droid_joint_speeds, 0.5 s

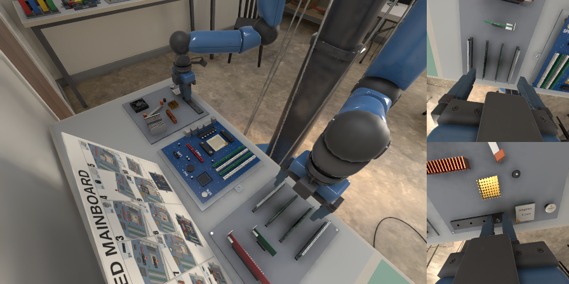R joints 23 -12 106 0 -94 -23, 337 -325 23, 0 0 -100, 0 -100 0, 21. L joints 8 -3 116 0 -113 -8, 399 262 126, 0 0 -100, 0 -100 0, 94. Torso joints 786. Base. Camera 675 271 556, -40 -47 -78, -78 62 3

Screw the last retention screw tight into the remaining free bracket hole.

[0.00, 0.00, -0.01, 0.00, 0.00, 0.00, 1.00, 0.00, 0.00, 0.00, 0.00, 0.00, 0.00, 0.00, 0.000, 0.000, 0.000, 0.000]
